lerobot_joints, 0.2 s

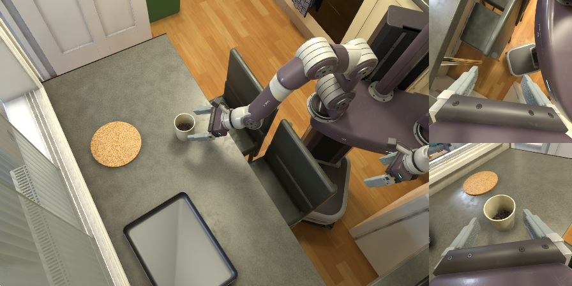R joints 55 -1 55 101 -139 38 -18, 251 -613 83, 10 -84 -53, -99 -12 -1, 94. L joints -28 3 -3 132 27 44 72, 286 -12 167, -4 -34 -94, -89 43 -12, 94. Torso joints 702. Camera 789 -443 1174, -41 -7 -91, -27 96 4
{"right_j1.pos": 54.6, "right_j2.pos": -0.6, "right_j3.pos": 55.3, "right_j4.pos": 101.3, "right_j5.pos": -138.8, "right_j6.pos": 38.0, "right_j7.pos": -18.0, "right_grip.pos": 100, "left_j1.pos": -28.0, "left_j2.pos": 2.6, "left_j3.pos": -3.2, "left_j4.pos": 132.2, "left_j5.pos": 27.2, "left_j6.pos": 44.1, "left_j7.pos": 72.0, "left_grip.pos": 100, "t1.pos": 702.4}

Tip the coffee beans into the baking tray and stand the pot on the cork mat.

{"right_j1.pos": 55.3, "right_j2.pos": 5.4, "right_j3.pos": 61.5, "right_j4.pos": 93.9, "right_j5.pos": -145.6, "right_j6.pos": 48.3, "right_j7.pos": -11.4, "right_grip.pos": 100, "left_j1.pos": -28.0, "left_j2.pos": 2.6, "left_j3.pos": -3.1, "left_j4.pos": 132.2, "left_j5.pos": 27.1, "left_j6.pos": 44.1, "left_j7.pos": 72.0, "left_grip.pos": 100, "t1.pos": 702.4}
